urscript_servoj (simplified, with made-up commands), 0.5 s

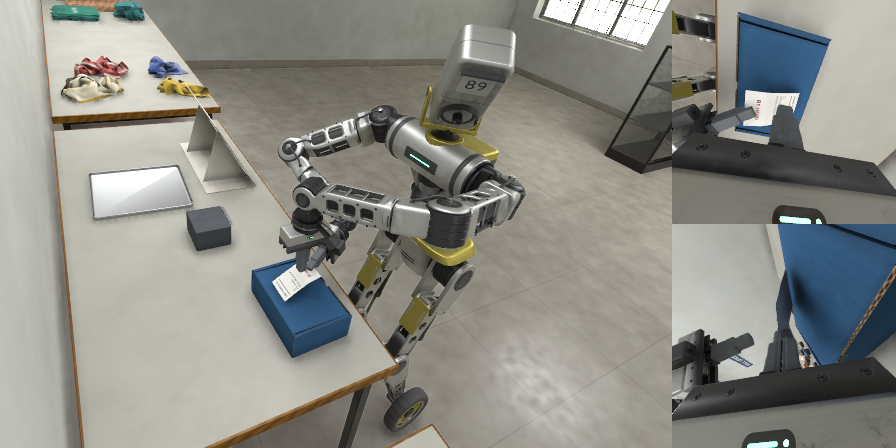R joints 60 33 -110 123 -33 -71 -162, 421 -7 134, 87 43 -23, -26 1 -97, 0. L joints 101 15 -104 81 -78 80 -30, 483 35 199, 0 0 -100, 100 -5 0, 0. Torso joints 428. Base. Camera 939 657 892, -53 -61 -58, -81 57 14
right: servoj([1.0512, 0.5835, -1.9272, 2.1436, -0.5716, -1.2380, -2.8348])
right: rq_move(255)
left: servoj([1.7582, 0.2641, -1.8217, 1.4103, -1.3561, 1.4035, -0.5178])
left: rq_move(255)
set_torso([0.428])
set_base([0.000, 0.000, 0.0000])

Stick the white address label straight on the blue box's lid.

right: servoj([1.0056, 0.5602, -1.9729, 2.0689, -0.6511, -1.2335, -2.7705])
left: servoj([1.7570, 0.2639, -1.8225, 1.4099, -1.3571, 1.4021, -0.5178])
left: rq_move(254)
set_base([0.000, 0.000, -0.0003])
